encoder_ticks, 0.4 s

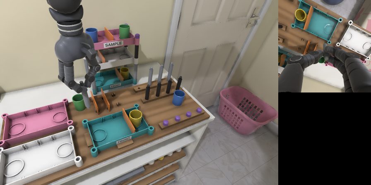R joints 123 22 -121 97 -71 28 71, 798 -95 222, 0 -2 -100, 0 100 -2, 4, tips 0 -14 175, 15 10 177, -15 15 178. Torso joints 598. Base. Camera 383 116 577, 48 -58 -66, -74 -67 6
3447,2300,674,3149,1245,2363,2857,4,0,-14,175,15,10,177,-15,15,178,598,0,0,2048

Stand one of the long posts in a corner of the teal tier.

3419,2288,681,3149,1261,2338,2891,0,0,-3,171,15,5,175,-15,3,173,598,0,0,2048
